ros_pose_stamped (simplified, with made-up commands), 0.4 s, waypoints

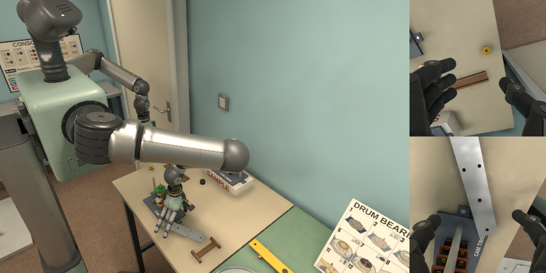R 315 -157 70, -1 0 -100, -95 -32 1, 96, tips 0 -60 145, 23 102 129, 0 54 146, -23 102 129. L 410 257 190, 1 0 -100, 34 94 0, 58, tips 0 38 145, 23 -37 146, 0 -37 147, -23 -36 146. Base. Camera -56 -811 939, 53 66 -53, 78 -62 0
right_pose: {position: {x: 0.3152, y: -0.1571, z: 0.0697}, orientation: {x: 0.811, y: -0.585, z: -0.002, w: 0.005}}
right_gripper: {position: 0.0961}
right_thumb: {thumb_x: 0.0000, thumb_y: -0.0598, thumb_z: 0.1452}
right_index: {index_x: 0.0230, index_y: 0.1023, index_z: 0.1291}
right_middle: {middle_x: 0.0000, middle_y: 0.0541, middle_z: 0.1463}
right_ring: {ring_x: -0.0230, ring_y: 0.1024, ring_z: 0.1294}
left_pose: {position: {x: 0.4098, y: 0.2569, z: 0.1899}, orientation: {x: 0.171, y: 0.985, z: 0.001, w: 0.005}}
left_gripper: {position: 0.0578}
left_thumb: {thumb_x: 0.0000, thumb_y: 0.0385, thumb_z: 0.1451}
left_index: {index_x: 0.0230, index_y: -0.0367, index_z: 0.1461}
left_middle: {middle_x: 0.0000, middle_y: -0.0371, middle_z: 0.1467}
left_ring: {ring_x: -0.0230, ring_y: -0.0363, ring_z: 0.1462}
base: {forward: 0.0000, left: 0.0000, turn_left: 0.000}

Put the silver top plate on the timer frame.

right_pose: {position: {x: 0.3081, y: -0.1643, z: 0.0434}, orientation: {x: 0.809, y: -0.587, z: -0.001, w: 0.002}}
right_gripper: {position: 0.0680}
right_thumb: {thumb_x: 0.0000, thumb_y: -0.0487, thumb_z: 0.1444}
right_index: {index_x: 0.0230, index_y: 0.1019, index_z: 0.1299}
right_middle: {middle_x: 0.0000, middle_y: 0.0351, middle_z: 0.1353}
right_ring: {ring_x: -0.0230, ring_y: 0.1023, ring_z: 0.1295}
left_pose: {position: {x: 0.4102, y: 0.2577, z: 0.1893}, orientation: {x: 0.171, y: 0.985, z: 0.001, w: 0.005}}
left_gripper: {position: 0.0580}
left_thumb: {thumb_x: 0.0000, thumb_y: 0.0391, thumb_z: 0.1451}
left_index: {index_x: 0.0230, index_y: -0.0362, index_z: 0.1461}
left_middle: {middle_x: 0.0000, middle_y: -0.0368, middle_z: 0.1469}
base: {forward: 0.0002, left: 0.0000, turn_left: 0.000}
